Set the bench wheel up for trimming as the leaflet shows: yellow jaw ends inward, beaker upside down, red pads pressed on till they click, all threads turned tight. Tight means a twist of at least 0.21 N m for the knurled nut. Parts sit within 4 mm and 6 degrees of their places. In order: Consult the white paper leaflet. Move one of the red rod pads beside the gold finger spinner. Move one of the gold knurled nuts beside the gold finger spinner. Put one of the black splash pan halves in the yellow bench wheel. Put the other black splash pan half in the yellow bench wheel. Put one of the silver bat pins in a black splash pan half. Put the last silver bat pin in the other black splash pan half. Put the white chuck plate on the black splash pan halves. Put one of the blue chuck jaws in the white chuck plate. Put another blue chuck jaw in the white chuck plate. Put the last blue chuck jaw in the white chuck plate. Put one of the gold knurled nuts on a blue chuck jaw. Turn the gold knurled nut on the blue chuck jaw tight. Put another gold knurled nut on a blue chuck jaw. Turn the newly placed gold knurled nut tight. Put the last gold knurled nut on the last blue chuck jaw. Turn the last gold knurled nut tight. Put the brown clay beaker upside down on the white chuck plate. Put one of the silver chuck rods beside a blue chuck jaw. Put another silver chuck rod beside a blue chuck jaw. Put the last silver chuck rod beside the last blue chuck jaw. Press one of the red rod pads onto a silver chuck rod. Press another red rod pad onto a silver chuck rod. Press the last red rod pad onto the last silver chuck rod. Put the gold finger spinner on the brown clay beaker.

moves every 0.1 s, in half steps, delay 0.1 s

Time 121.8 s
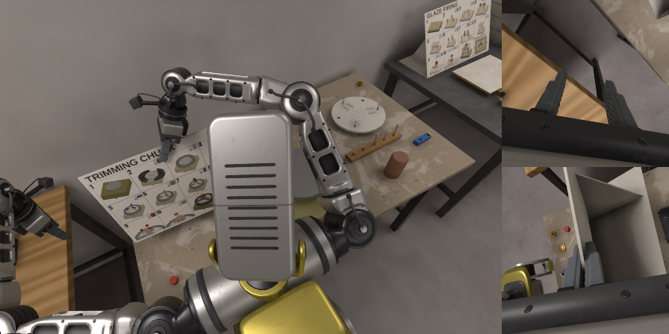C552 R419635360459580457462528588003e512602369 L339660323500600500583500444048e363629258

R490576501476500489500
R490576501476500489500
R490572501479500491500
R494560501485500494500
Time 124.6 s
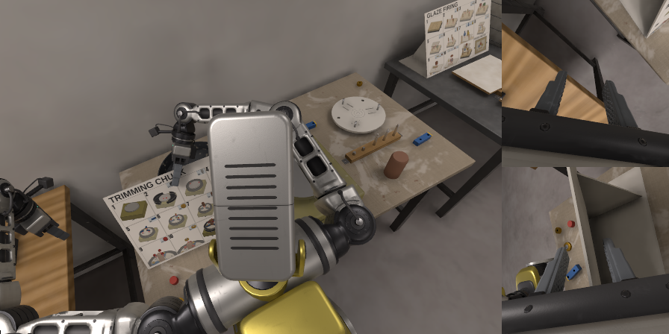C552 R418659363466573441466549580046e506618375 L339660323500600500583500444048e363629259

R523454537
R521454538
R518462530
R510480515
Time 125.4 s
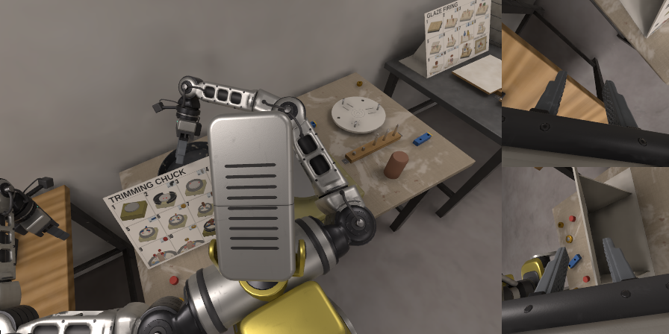C552 R423648372466573441466549580046e507615374 L339660323500600500583500444048e363629258

R490546582514532500500
R488556600518540500500
R488554598520540499500
R492554598520540498500e499506504
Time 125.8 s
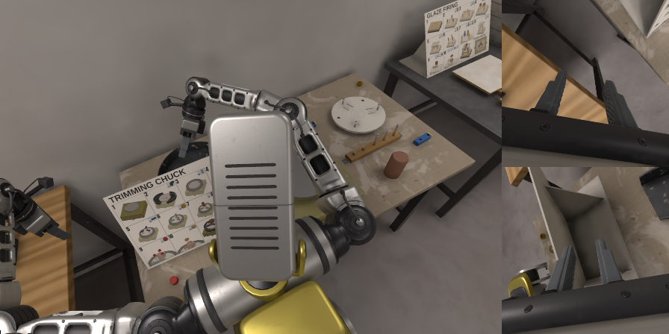C552 R421657388455579458485540590028e509618376 L339660323500600500583500444048e363629259

R496556597518540496500
R504556594519540494500
R513560589519542492500
R523560586521546489500
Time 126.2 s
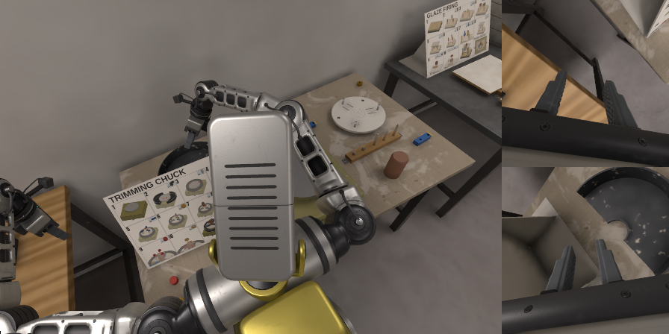C552 R421669408450585483514527595028e509620377 L339660323500600500583500444048e363629258

R535564582521550487500
R544564577520550485500e515506508
R551566572518550484500e513518510
R548568564514546484500e503530510
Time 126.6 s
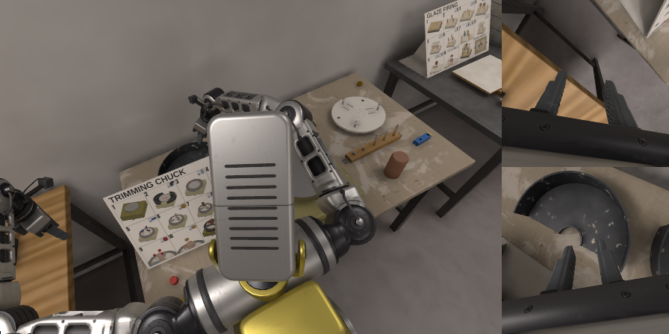C552 R429683425458590513549511587028e512622379 L339660322500600500583500444048e363629258

R541570553512540484500e493538507
R526574533507524491500e495546509
R512570513e497544508
R504544503502502500500
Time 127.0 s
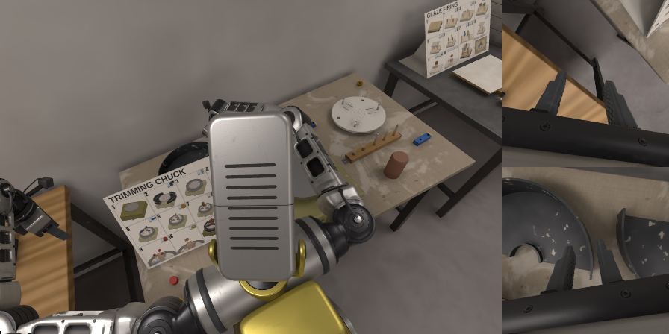C552 R437698435470591527568501573028e511631380 L339660322500600500583500444048e363629258

R500514500
R498500498
hold
R500504500
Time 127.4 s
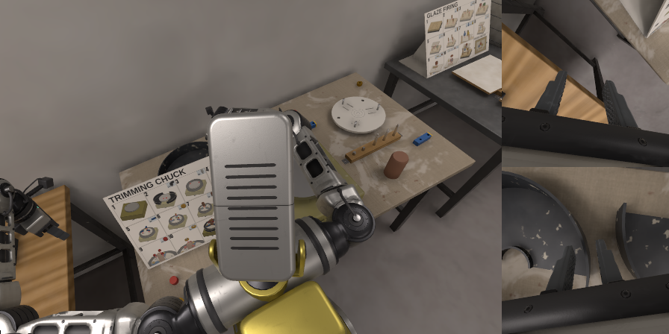C552 R437702435470591528568500573028e511632380 L339660323500600500583500444048e363629259

R498520498
R498540498
R496552499
R498550500500502500500
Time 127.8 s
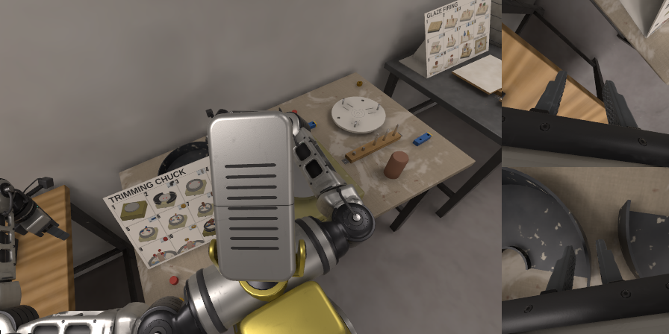C552 R436708434470591528568500573028e509636380 L339660323500600500583500444048e363629259

R500536498
R500518500
R500508500
hold
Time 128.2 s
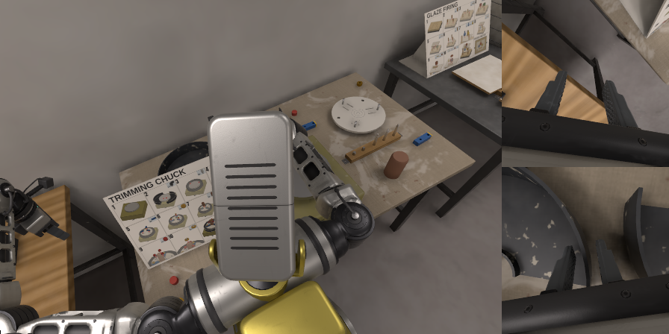C552 R436714434470591528569500573028e508640380 L339660323500600500583500444048e363629259

hold
R500498500500500500472
hold
hold
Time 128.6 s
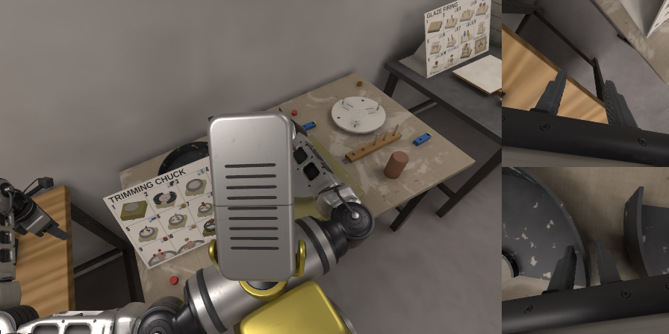C552 R436714434470591528569500573006e508639380 L339660323500600500583500444048e363629259

hold
R500494500
R500466500
R502432502
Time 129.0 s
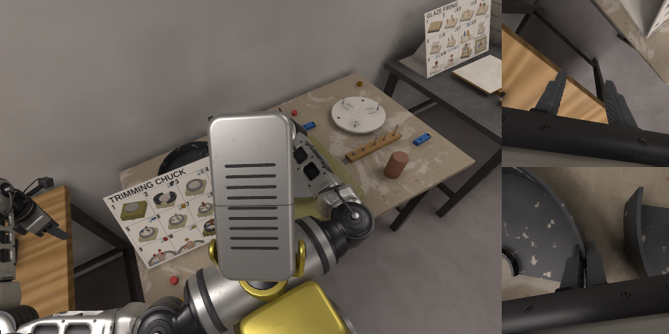C552 R436712434471592528569499573006e508638380 L339660323500600500583500444048e363629259

R512420500
R530432500498500502500
R557450503
R579464502
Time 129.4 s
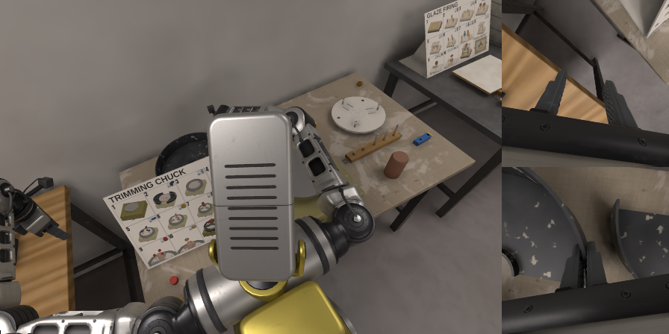C552 R443698435471591528569499573006e517627382 L339660323500600500583500444048e363629259

R593474502e598472512
R599478502e602482507
R603480503498502500500
R603480503
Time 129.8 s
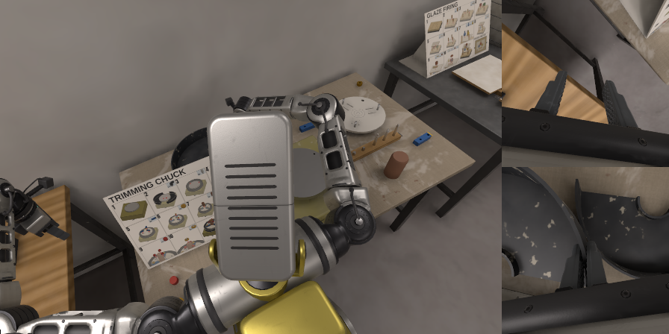C552 R464693435471592528569499573006e538622383 L339660323500600500583500444048e363629259

R601480503e601504489
R601482503
R601482503
R601480503
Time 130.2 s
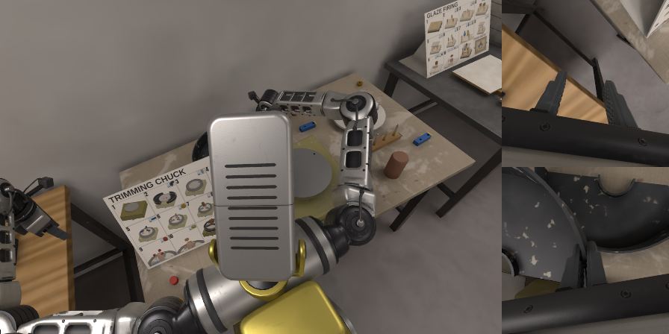C552 R485689436471592528569499572006e558622380 L339660323500600500583500444048e363629259

R601480501500502502500
R603480503
R601480503
R601480503
